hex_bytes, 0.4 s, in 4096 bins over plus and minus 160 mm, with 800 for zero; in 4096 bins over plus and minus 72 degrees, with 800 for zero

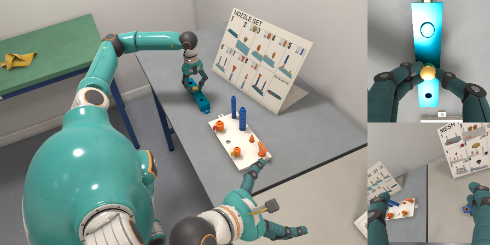R 112 557 299, 69 50 53, 34 42 -84, 126, tips 0 -75 146, 12 74 147, -12 74 147. L -65 831 996, 1 100 0, 95 -1 30, 16, tips 0 18 144, 12 -17 146, -12 -14 146. Base. Camera 885, -10 72 69, 99 14 0

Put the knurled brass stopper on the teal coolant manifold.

8008008008008008000008008008008008008008008008007F47F48038057FCD1BFCB800800800800800800800800800800800800
